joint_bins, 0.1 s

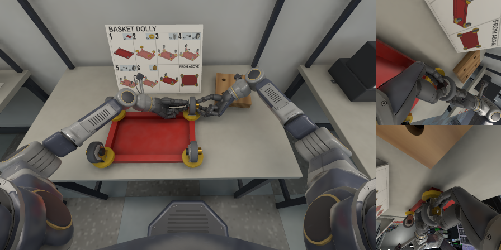R joints 33 58 -70 57 108 -86 115, 536 -47 85, 0 100 -1, -36 -1 -93, 17, tips 10 30 123, 25 59 124, 5 63 125, -10 42 56, -22 41 51. L joints 47 56 -89 80 102 -46 93, 534 14 86, 1 -100 0, -38 0 93, 15, tips 21 -31 123, 24 -60 126, 5 -61 124, -10 -43 56, -22 -42 51. Torso joints 551. Base. Head 0 57. Camera 106 0 598, 54 0 -84, 0 -100 0

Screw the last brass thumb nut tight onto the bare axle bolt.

128 128 128 128 128 128 128 45 126 123 129 128 130 128 128 131 129 128 127 129 128 128 128 128 128 128 128 128 128 128 42 129 132 129 128 125 128 128 126 128 128 128 128 128 128 128 128 128 128 128 128 128
